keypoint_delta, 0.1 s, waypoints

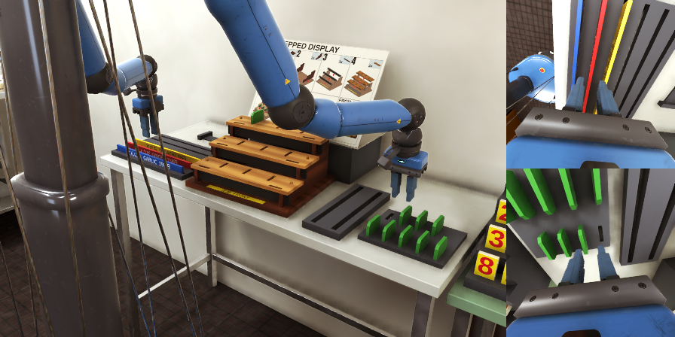R 386 546 1138, 10 99 14, -78 -1 62, 28. L -346 533 1583, 0 100 0, 63 0 78, 27. Base. Camera 636, 0 39 92, 100 0 0

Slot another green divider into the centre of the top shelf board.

R508511492501500499501501499 L500500501500500498501500498 B500500500
